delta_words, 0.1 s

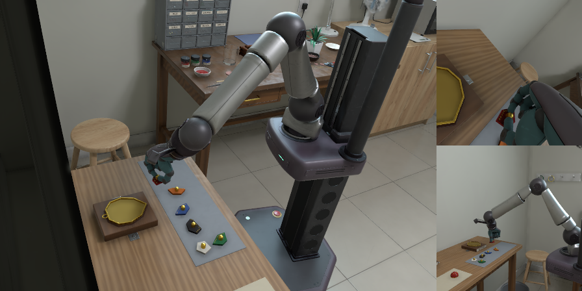R -92 680 782, 1 100 1, -73 0 69, 1, tips 17 34 106, 19 57 108, 6 44 65, -10 41 58, -21 40 53. Camera 721, 6 57 82, 99 -11 0

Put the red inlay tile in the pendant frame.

R left 27 down 1 near 49 ccw 26 close 1t500503499i501496498m500500500r500500500l500501499
